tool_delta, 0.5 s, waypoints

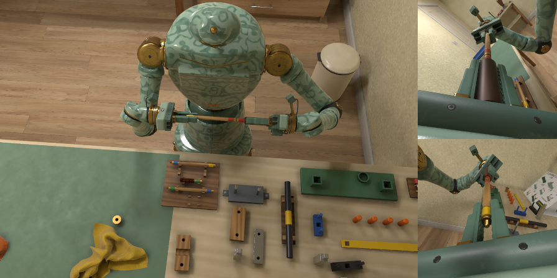R -46 1037 625, 100 0 -6, -6 -43 -90, 12. L 143 1037 611, -100 0 6, 3 89 45, 25. Base. Camera 1295, 0 89 46, 100 0 0

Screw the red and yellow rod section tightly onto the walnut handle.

R500500500499500634488 L499500500500500634475 B500500500
